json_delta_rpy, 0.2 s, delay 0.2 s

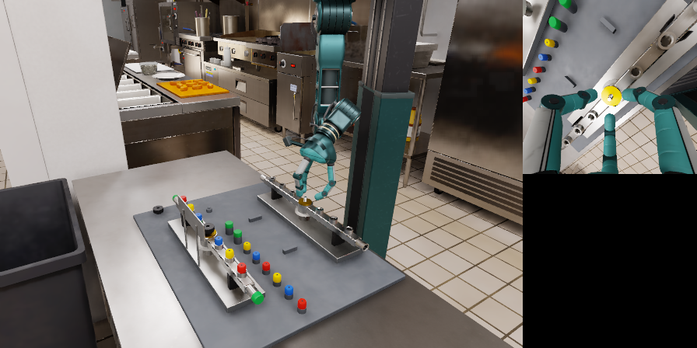R 201 346 114, 25 17 -95, -76 -57 -30, 43, tips 0 -30 152, 26 15 152, -26 15 152. Base. Camera 396 1237 571, -7 -91 -41, -100 7 0

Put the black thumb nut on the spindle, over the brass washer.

{"arm": {"position": {"x": 45.5, "y": -9.3, "z": 3.8}, "rotation": {"roll": -0.7, "pitch": 1.7, "yaw": -3.7}, "grip": 0.30, "thumb": {"thumb_x": 0.0, "thumb_y": -0.7, "thumb_z": 0.9}}}
